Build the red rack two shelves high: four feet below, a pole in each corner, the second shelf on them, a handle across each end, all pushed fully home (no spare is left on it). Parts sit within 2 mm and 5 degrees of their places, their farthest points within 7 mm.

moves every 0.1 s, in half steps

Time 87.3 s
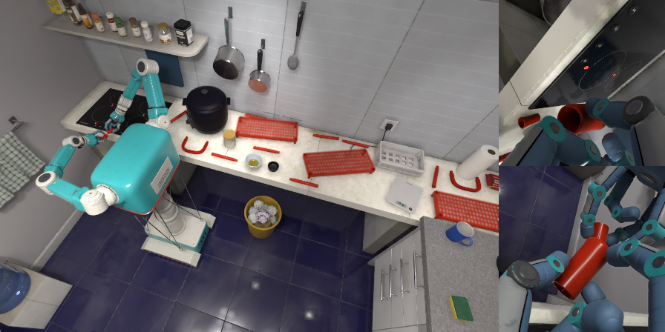C555 R278807543443570456427483567018t500477628i533500623m500508623r517500579e357718577 L263818531529564572407500538018t500513623i483500579m500482626r467500623e251778421

B469499480
B466499475
L504498501 B462499470
B458498467
R504496499 B455498463
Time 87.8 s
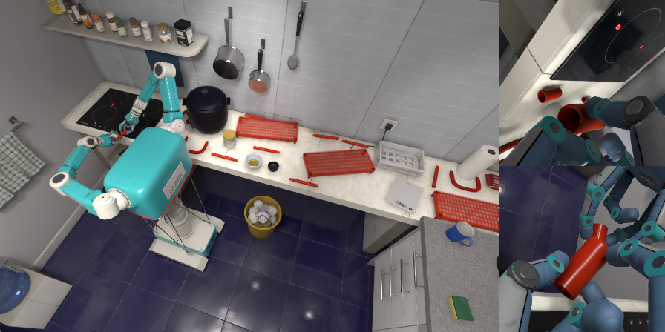C555 R303807540441570459431483571018t500477628i533500623m500508623r517500579e382718569 L287818529533564570410500543018t500513623i483500579m500482626r467500623e269778420

B452499457
B449499452
B446499450
B444499447
B441499445
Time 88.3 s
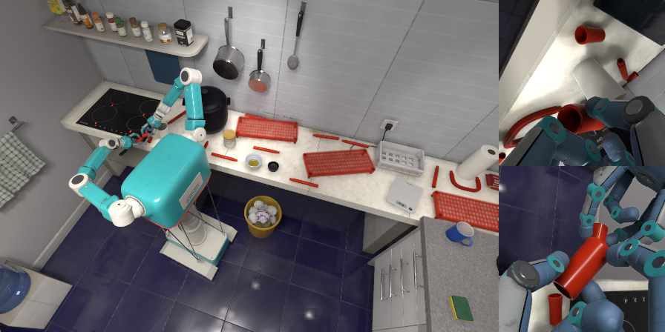C555 R340807534437570466439483578018t500477628i533500623m500508623r517500579e420718555 L323818525541564566415500553018t500513623i483500579m500482626r467500623e292778418

R504498501 B438499443
L503496499 B436499441
B435499439
B433500437
B431500436
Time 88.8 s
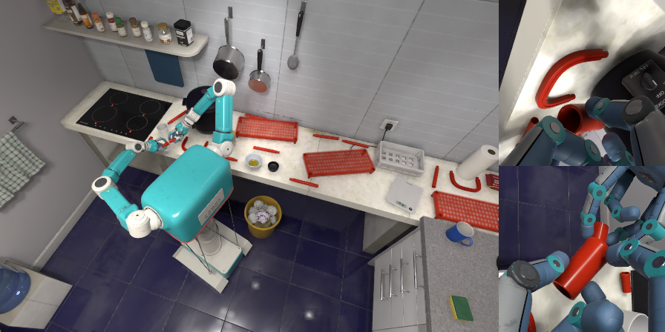C555 R386807522432569475451483586018t500477628i533500623m500508623r517500579e467718532 L368818516549564559423500564018t500513623i483500579m500482626r467500623e322778414

B430500437
B429500435
B428500434
B427500434
B427501432
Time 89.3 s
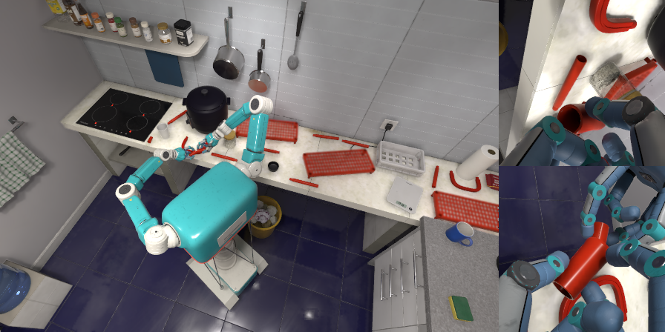C555 R429807504430570485463483591018t500477628i533500623m500508623r517500579e515718499 L410818500557564552433500574018t500513623i483500579m500482626r467500623e353778404

B427501432
B426501432
L500498500 B426501432
B427501432
B427502432
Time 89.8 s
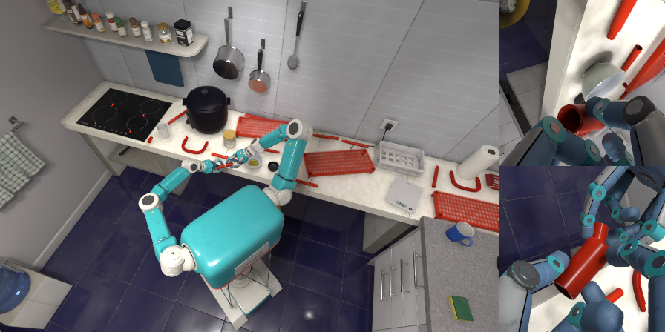C555 R479807473428569497480483596018t500477628i533500623m500508623r517500579e559718458 L460818473565564541447500585018t500513623i483500579m500482626r467500623e384778390

B427502432
B427501435
B428501436
B430502434
B432502436
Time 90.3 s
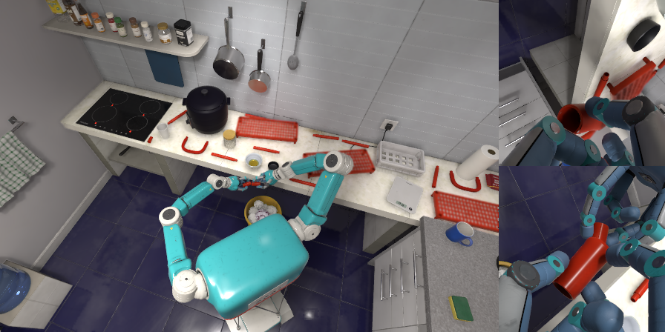C555 R518807439429569509495483598018t500477628i533500623m500508623r517500579e595718411 L499818442571564530461500592018t500513623i483500579m500482626r467500623e411778372

B433501438
B434501440
B436501439
B438501441
B440501443
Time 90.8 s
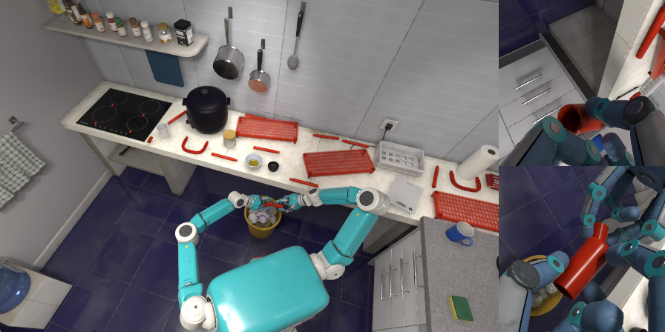C555 R547807405430569518509483598018t500477628i533500623m500508623r517500579e620718366 L528818410574564521474500596018t500513623i483500579m500482626r467500623e432778353

R498498499 L498498499 B443500445
B446500446
B449500447
B452500450
B455500452
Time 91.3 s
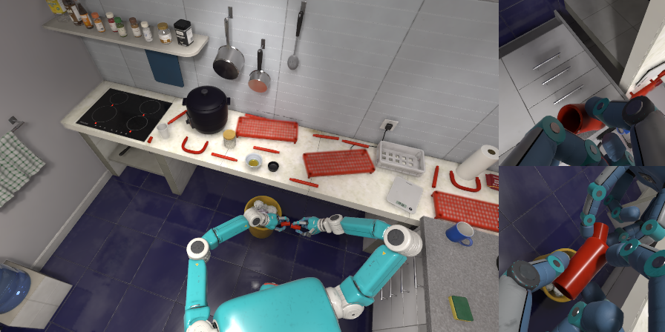C555 R566807376433570526519483597018t500477628i533500623m500508623r517500579e635718328 L548818383576564512484500599018t500513623i483500579m500482626r467500623e447778336

B459499454
B462499457
B466499458
B470498460
B474498463
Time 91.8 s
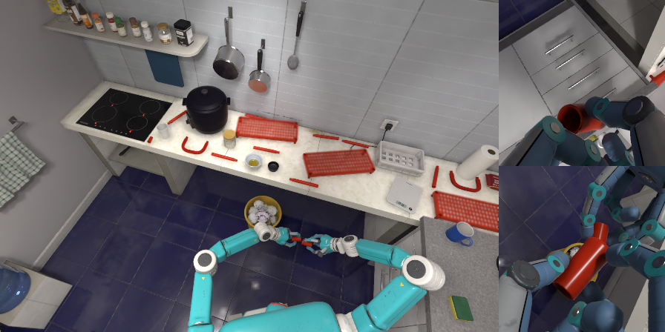C555 R577807355435570530526483595018t500477628i533500623m500508623r517500579e643718301 L559818364577564507491500600018t500513623i483500579m500482626r467500623e456778323

B477497464
B481497470
B486496473
B490496479
R499498502 L497498501 B494495485
